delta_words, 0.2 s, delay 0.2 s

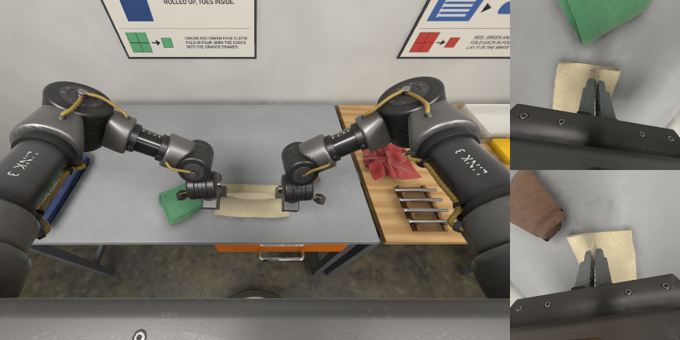R 109 670 363, 1 93 37, -4 37 -93, 4. L -132 672 371, 1 93 37, 3 -37 93, 4. Base. Head 0 54. Camera 1559, 0 81 58, 100 0 0

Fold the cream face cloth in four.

R right 1 down 33 near 15 tipaway 3 close 4 L down 32 near 16 tipaway 3 close 4 B500500500 E500500
